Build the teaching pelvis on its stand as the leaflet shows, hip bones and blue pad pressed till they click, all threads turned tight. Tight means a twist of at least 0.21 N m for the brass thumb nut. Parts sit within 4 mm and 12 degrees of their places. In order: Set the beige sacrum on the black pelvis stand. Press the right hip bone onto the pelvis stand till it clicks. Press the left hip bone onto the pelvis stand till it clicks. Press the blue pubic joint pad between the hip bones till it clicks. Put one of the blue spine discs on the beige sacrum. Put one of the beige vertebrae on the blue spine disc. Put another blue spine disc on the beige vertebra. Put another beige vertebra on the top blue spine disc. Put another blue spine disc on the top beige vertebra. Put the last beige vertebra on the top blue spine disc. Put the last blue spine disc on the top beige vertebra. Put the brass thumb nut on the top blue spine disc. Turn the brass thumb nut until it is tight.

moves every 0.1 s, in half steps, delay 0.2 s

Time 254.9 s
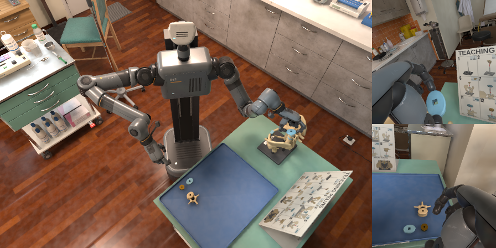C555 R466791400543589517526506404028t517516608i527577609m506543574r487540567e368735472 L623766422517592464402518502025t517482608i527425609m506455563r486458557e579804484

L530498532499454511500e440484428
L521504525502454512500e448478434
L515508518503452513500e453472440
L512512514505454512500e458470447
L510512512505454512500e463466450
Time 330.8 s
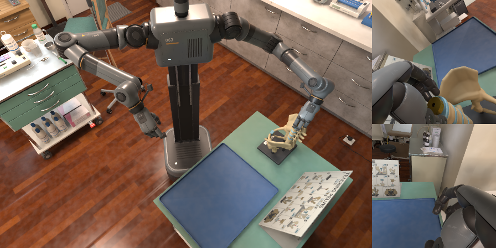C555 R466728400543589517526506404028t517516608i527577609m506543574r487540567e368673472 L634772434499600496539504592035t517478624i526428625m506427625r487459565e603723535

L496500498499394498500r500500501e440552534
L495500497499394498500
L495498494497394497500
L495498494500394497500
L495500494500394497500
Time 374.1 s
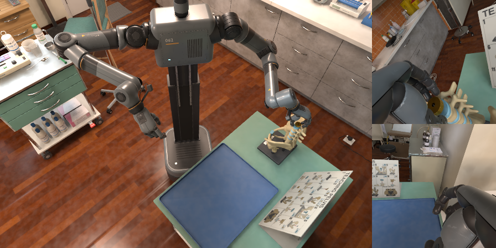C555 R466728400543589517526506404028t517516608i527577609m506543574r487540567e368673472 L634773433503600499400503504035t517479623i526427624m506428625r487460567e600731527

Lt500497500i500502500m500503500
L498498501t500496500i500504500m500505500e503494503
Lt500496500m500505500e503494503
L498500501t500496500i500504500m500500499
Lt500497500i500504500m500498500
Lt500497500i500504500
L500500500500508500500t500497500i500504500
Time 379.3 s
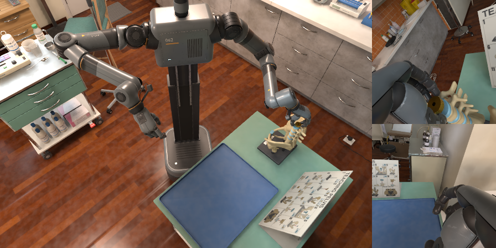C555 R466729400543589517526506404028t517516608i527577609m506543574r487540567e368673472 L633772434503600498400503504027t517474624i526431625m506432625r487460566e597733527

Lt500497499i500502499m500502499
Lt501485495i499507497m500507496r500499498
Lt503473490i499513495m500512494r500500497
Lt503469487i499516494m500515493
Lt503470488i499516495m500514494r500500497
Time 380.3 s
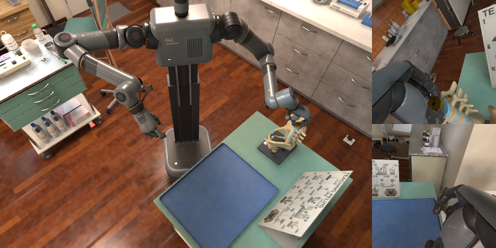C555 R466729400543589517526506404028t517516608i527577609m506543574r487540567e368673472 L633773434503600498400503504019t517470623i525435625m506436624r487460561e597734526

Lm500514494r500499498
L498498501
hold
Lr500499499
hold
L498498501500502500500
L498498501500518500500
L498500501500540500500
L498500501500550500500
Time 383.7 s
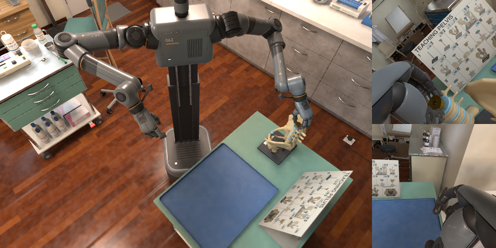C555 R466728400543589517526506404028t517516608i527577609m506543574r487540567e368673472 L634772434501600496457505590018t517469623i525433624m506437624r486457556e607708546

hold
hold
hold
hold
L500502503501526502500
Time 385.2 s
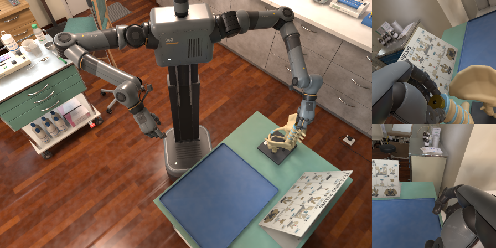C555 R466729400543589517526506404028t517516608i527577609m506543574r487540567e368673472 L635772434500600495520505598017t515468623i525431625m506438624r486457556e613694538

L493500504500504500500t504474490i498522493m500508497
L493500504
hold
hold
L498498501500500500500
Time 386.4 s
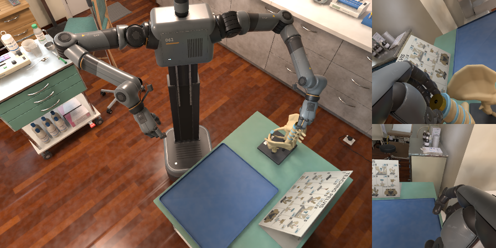C555 R466728400543589517526506404028t517516608i527577609m506543574r487540567e368673472 L635773434499600494525506597016t514468622i525431625m506440624r486457556e613696538

Lt506475490i498522492
Lt503488496i499511497m500503498
Lt499500500i500499500m500499500
Lt499501500
Lt499501500i500498500m500498500
Lt499502500i500498500m500498500
Lt500503500i500497500m500497500
Lt501509500i501494499m500490500r500502504
Lt502509501i500497500m500491501r500501505
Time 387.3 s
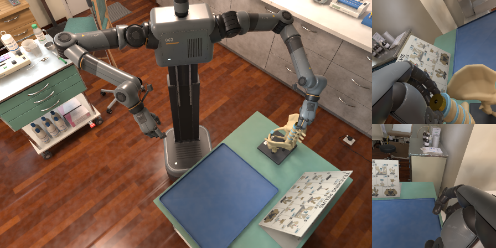C555 R466729400543589517526506404028t517516608i527577609m506543574r487540567e368673472 L635773434499600494525506597022t514471623i526429625m506437624r486457556e613696538

Lt502506501i500501500r500500506
Lr500501506
Lt501500500
Lr500501504
hold
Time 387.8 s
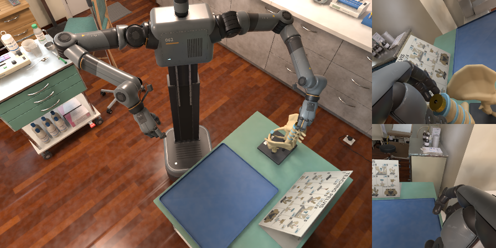C555 R466729400543589517526506404028t517516608i527577609m506543574r487540567e368673472 L635773434499600494525506597036t516479624i526427625m506428625r487459564e613696538

Lr500500501
hold
L494500502503488500500
L487500503504466499500
L483502504504450499500e495476525
L486500502500444500500e486520533
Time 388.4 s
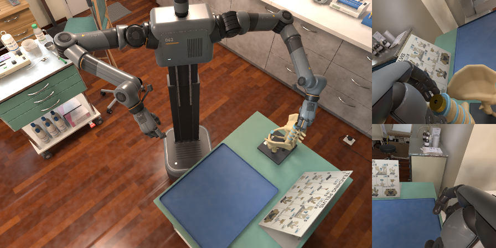C555 R466729400543589517526506404028t517516608i527577609m506543574r487540567e368673472 L635773434499600495518505598035t517479623i526428625m506427625r487459566e613692538

L494500499499444498500e479552534
L499500498499454498500
L502500499499468498500
hold
L500500500500496500500
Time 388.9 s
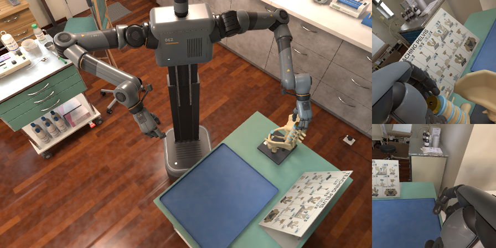C555 R465728400543589517526506404028t517516608i527577609m506543574r487540567e368673472 L632772434501600496473504596035t517479623i526428625m506427625r487459566e609702545

hold
hold
L503500497
L505500496497500500500
L505500496
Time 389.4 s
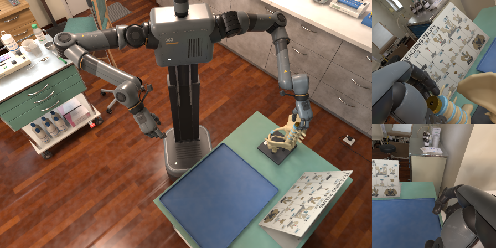C555 R466729400543589517526506404028t517516608i527577609m506543574r487540567e368673472 L632773434501600496469504595035t517479623i526428625m506427625r487459566e608703546

hold
hold
hold
Lt500495500i499506500m500505500
hold
Li499506500m500505500
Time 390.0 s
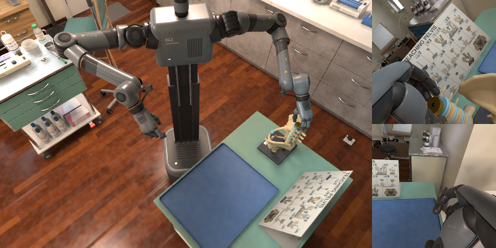C555 R466729400543589517526506404028t517516608i527577609m506543574r487540567e368673472 L633772434501600495469505595033t517478623i526429625m506428625r487459566e608703545

Lt500496500i499507500m500505500
Lt500496500i499506500m500505500
Lt500499500i500501499m500506500
L500500503t501490497i499507497m500505497r500500499
Lt502478492i499513495m500510495r500500497
Lt503469488i499518494m500515493
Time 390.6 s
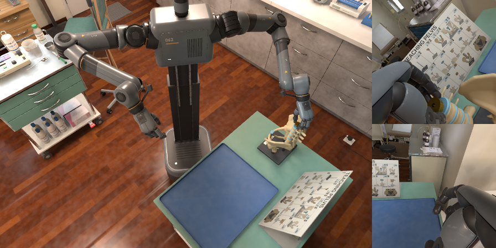C555 R466729400543589517526506404028t517516608i527577609m506543574r487540567e368673472 L633772434501600495469505595022t517473624i525435625m506435625r487459566e608703545

Lm500515493r500500497
Lm500516493r500500497
hold
Lr500500497
hold
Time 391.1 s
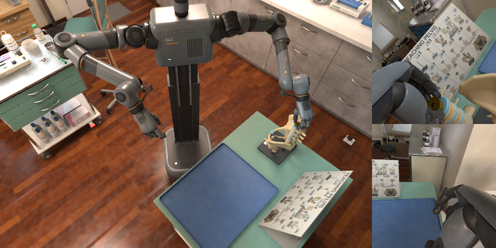C555 R465729400543589517526506404028t517516608i527577609m506543574r487540567e368673472 L633773434501600495469505595020t517471623i525436625m506434625r487459561e608703545

Lr500499497
L501500502501514502500
L501500502501536502500
L501500502500536500500r500499498
L501500502500518500500
hold
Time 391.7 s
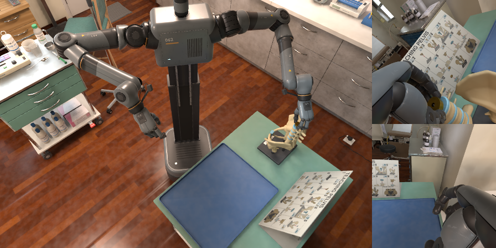C555 R466729400543589517526506404028t517516608i527577609m506543574r487540567e368673472 L633773434501600495486505599020t519471623i525436625m506435625r487458558e611695543

hold
L500500503501526502500
L501500502501548502500e516460469
L499500498500550500500t499472489i498519493m500516492
L494500499500532500500
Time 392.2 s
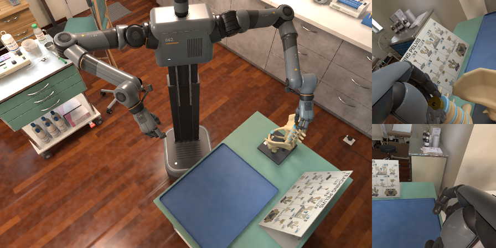C555 R466729400543589517526506404028t517516608i527577609m506543574r487540567e368673472 L634773434500600495504505600020t520471623i525435625m506435625r486458556e614689539

hold
L496500501501504502500
hold
Lt496472489m500515493
hold
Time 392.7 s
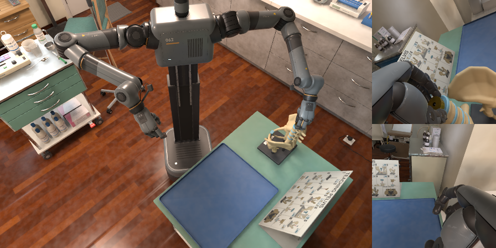C555 R466728400543589517526506404028t517516608i527577609m506543574r487540567e368673472 L634773434499600494517506598020t520471623i525435625m506436625r486458556e614692538

L498500501503508500500
L498500501503526500500
L500500500502540499500
L497500500500532500500t495472489
hold
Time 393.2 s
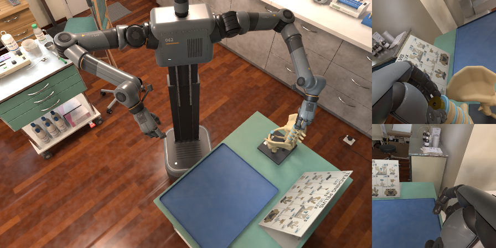C555 R466728400543589517526506404028t517516608i527577609m506543574r487540567e368673472 L634773434499600494532506595020t521471623i525434625m506437624r486458556e613696536

Li498521493m500511495
hold
Lt494471488
hold
Lt496479493i499515495m500509496
Lt499494499i500504499m500503499
Lt500501500i500499500m500499500
Lt500502500i500498500m500499500
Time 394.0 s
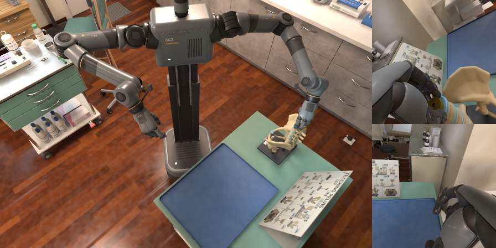C555 R465728400543589517526506404028t517516608i527577609m506543574r487540567e368673472 L634773434498600495537506593020t520472623i525434626m506437624r486458556e613698535

Lt499502500i500497500m500498500
Lt499502500i500497500m500498500
Lt499506500i501492500m500494500r500501502
Lt497507500i501494499m500492500r500501505
Lt497504500i500497499r500502506
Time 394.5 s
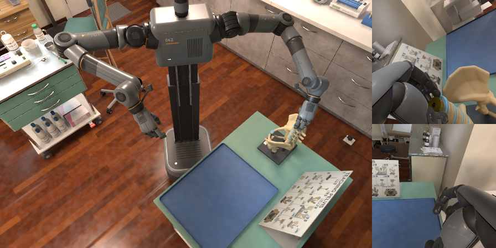C555 R466728400543589517526506404028t517516608i527577609m506543574r487540567e368673472 L634773434499600495538505592028t520476623i526430626m506433624r487458557e613698535

Lt498500500m500497500r500502506
Lt499499500i500501500r500501505
Lm500501500r500500504
Li500501500
hold
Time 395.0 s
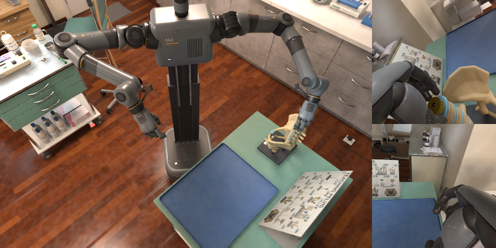C555 R466728400543589517526506404028t517516608i527577609m506543574r487540567e368673472 L634773434499600495538505592036t517479623i526427625m506427624r487460565e613698535

hold
L500474500
L497450503
L480440514
L459442526
L437454540
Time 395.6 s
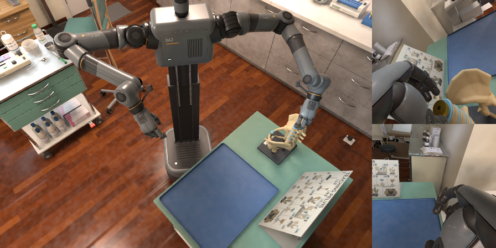C555 R466729400543589517526506404028t517516608i527577609m506543574r487540567e368673472 L633766434499600495538505592035t517479623i526428625m506428624r487460566e613694538

L420468548501500502500e470500570
L414472553e456532576
L420474551e448554572
L437480540e453554553
L455488527e463542534
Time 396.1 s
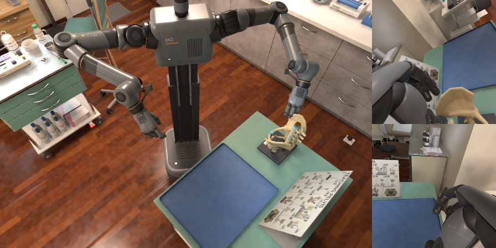C555 R465728400543589517526506404028t517516608i527577609m506543574r487540567e368673472 L614755446499600495538505593035t517479623i526428625m506428624r487460566e603697557

L478494511e482524513
hold
hold
L500500500
L498500501
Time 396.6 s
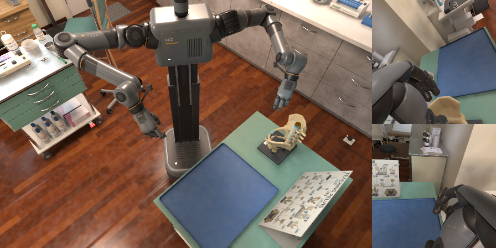C555 R465729400543589517526506404028t517516608i527577609m506543574r487540567e368673472 L606752451499600495538505593035t517479623i526428625m506428624r487460566e598703562

hold
hold
hold
hold
hold
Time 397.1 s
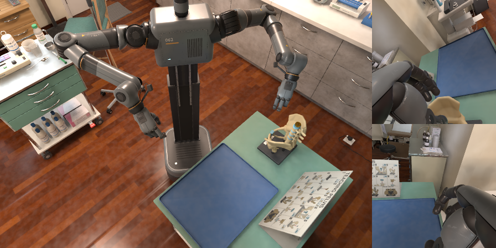C555 R465728400543589517526506404028t517516608i527577609m506543574r487540567e368673472 L606752451498600495538505592035t517479623i526428625m506428624r487460566e598703561

hold
hold
hold
hold
hold
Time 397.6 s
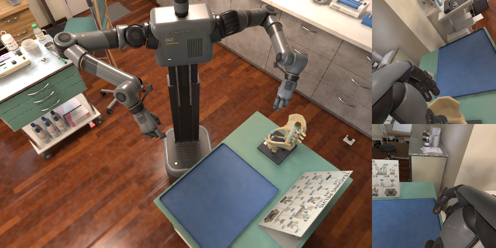C555 R466728400543589517526506404028t517516608i527577609m506543574r487540567e368673472 L606753451498600495538505592035t517479623i526428625m506428624r487460566e598703561

hold
hold
hold
hold
hold
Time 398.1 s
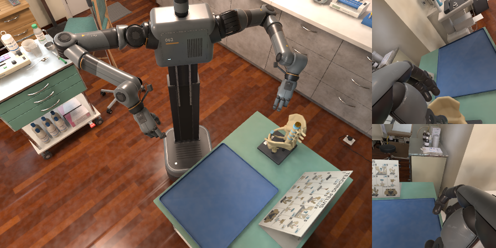C555 R466729400543589517526506404028t517516608i527577609m506543574r487540567e368673472 L606753451498600495538505592035t517479623i526428625m506428624r487460566e598703561

done
